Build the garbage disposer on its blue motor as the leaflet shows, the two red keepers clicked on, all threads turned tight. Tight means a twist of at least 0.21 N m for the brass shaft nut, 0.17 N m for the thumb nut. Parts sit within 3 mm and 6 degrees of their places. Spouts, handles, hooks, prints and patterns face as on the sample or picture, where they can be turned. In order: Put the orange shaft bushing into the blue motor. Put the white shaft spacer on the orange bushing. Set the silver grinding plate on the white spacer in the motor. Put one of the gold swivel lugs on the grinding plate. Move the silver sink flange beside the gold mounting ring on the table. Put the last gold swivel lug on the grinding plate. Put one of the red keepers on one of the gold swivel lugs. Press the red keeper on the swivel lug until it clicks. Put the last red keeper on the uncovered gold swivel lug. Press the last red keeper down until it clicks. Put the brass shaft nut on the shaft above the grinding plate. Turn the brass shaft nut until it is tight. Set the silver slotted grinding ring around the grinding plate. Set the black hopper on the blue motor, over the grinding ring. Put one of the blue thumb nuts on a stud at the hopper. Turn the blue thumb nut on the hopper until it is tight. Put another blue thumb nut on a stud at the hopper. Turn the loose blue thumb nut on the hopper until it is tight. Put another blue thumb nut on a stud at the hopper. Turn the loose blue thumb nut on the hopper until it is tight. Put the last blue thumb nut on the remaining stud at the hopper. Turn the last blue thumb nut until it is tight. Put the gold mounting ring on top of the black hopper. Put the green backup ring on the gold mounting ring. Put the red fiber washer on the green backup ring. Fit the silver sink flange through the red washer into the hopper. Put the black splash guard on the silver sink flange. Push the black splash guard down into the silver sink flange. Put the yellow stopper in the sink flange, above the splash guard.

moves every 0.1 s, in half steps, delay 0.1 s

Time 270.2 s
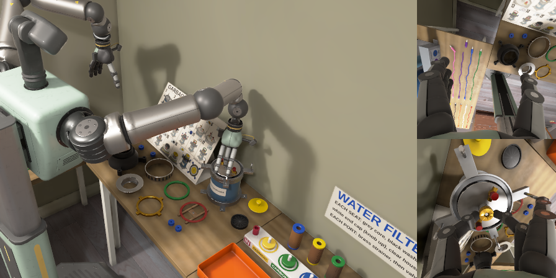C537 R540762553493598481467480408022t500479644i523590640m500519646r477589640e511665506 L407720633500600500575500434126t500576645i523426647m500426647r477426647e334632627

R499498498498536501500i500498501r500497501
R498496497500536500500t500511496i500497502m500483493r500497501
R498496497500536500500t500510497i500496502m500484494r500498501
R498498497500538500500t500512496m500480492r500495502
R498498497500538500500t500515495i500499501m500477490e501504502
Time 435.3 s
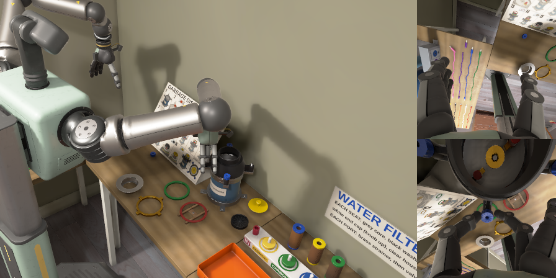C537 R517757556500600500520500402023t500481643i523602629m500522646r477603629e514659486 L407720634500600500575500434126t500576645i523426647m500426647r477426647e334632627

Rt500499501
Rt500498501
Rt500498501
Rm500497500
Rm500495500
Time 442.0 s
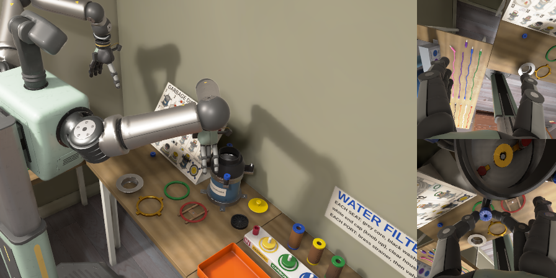C537 R517757555500600500524500403018t500480644i523586641m500515645r477588640e514659486 L407720633500600500575500434126t500576645i523426647m500426647r477426647e334633627

R497498499500536500500t500519492i500495503r500498501
R497498499500536500500r500499500
R497498499500536500500
R498496501500538500500r500498501
R498496501500538500500i500501499r500496502e500500504
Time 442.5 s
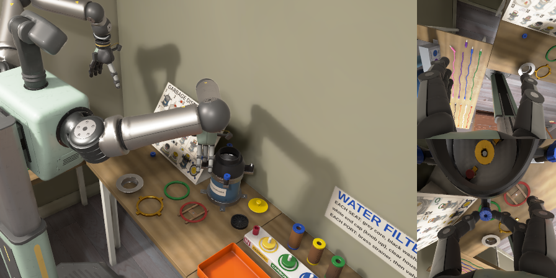C537 R516757555500600500490500400017t500480644i523579645m500515645r477585642e514661485 L407720633500600500575500434126t500576645i523426647m500426647r477426647e334633627

R498498501502538499500
R497498499500538500500
R497496499500536500500i500499500r500497501
R500498500500528500500
R500498500500518500500
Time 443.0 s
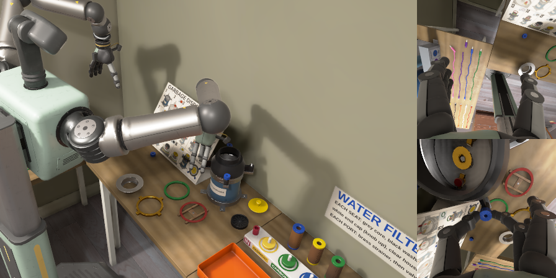C537 R516757555500600500460500408017t500480644i523579645m500515645r477581644e514662485 L407720633500600500575500434126t500576645i523426647m500426647r477426647e334632627

R498496501500514500500r500498501
R498498501502512499500
R498498501502512499500
R497496499500512500500
R498498501500514500500
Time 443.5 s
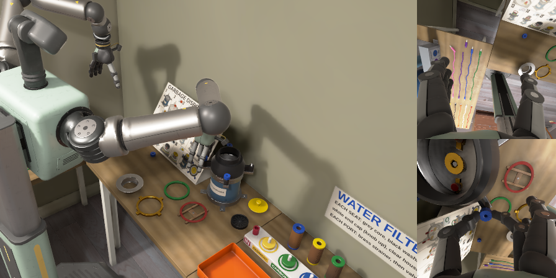C537 R516757555501600500447500415017t500480644i523578645m500515645r477578645e515662485 L407720633500600500575500434126t500576645i523426647m500426647r477426647e334632627

R500498500500514500500
R499496498500514500500
R500498500500514500500
R500498500500512500500
R497498499500498500500
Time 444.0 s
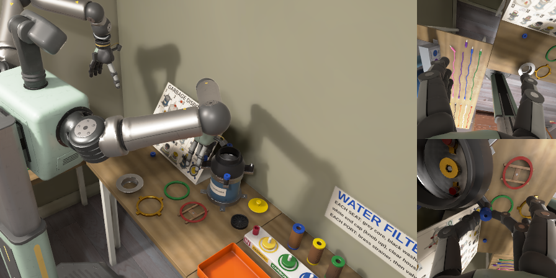C537 R516758555500600499438500421017t500480644i523578645m500515645r477578645e515663485 L407720633500600500575500434126t500576645i523426647m500426647r477426647e334632627

hold
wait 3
Rt500514495m500477490
Rt500504499m500493498
Rt500499500m500500501
Rm500500499
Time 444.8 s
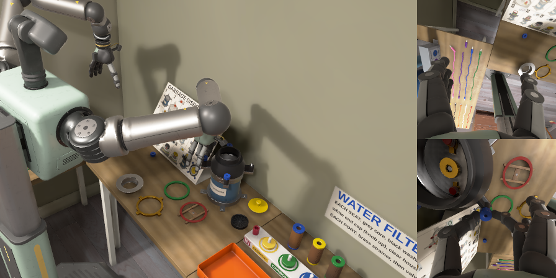C537 R516757555500600499439500420018t500480644i523578645m500516646r477578645e515663485 L407720633500600500575500434126t500576645i523426647m500426647r477426647e334632627

Rm500500499
Rt500499500m500500499
Rt500498500m500501500
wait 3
R499482498m500501500e495482503
R497468499t500496500i500508496m500507500r500508496e492470503
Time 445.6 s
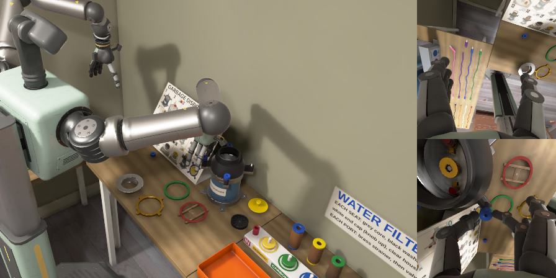C537 R516757555500600499439499421024t500477644i523578645m500518646r477578645e515663485 L407720633500600500575500434126t500576645i523426647m500426647r477426647e334632627

R487472506i500516491r500514492e491474513
R476486518500498500500t500496501i500517490m500506501r500514492
R457504537500496500500i500516489m500504501r500513491
R440518555500490500500r500512492
R428528565500482500500i500507494r500510493
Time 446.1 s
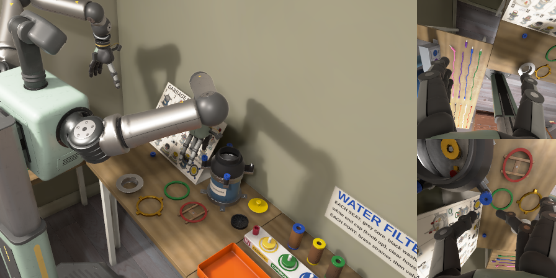C537 R510754561500600500441500419035t500473645i523597634m500526647r477594636e513658490 L407720633500600500575500434126t500576645i523426647m500426647r477426647e334633627

R422530571500474500500i500504497r500507495
R421534573500470500500i500503498e475510594
R421536573502468499500r500501499e467512597
R423540573503468501500e464520592
R425544572503468501500e464536588
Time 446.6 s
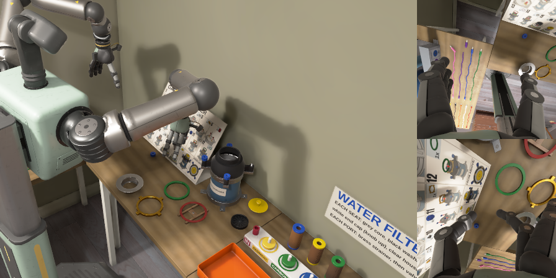C537 R490763581501600499463500407036t500472645i523603629m500526647r477602630e507661513 L407720634500600500575500434126t500576645i523426647m500426647r477426647e334632627

R427548571501470502500
R430550569500470500500
R429550567502468499500
R428552565503468501500
R434556559503472501500
